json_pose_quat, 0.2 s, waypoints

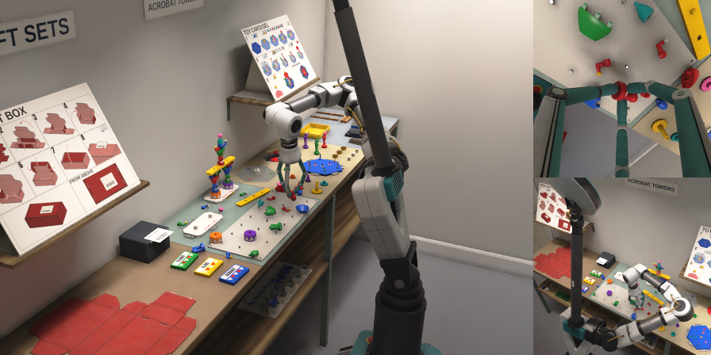R 463 -196 64, 3 -20 -98, 15 -97 20, 14, tips 0 -13 199, 12 7 200, -12 7 199. Camera -228 1682 1002, 35 -84 -40, -92 -39 0
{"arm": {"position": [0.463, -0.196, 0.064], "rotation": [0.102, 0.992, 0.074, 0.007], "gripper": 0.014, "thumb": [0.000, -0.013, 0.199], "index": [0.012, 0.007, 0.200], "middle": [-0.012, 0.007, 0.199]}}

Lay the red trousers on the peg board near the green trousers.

{"arm": {"position": [0.491, -0.114, 0.071], "rotation": [0.084, 0.976, 0.060, 0.191], "gripper": 0.000, "thumb": [0.000, -0.007, 0.197], "index": [0.002, 0.001, 0.196], "middle": [-0.003, 0.004, 0.196]}}
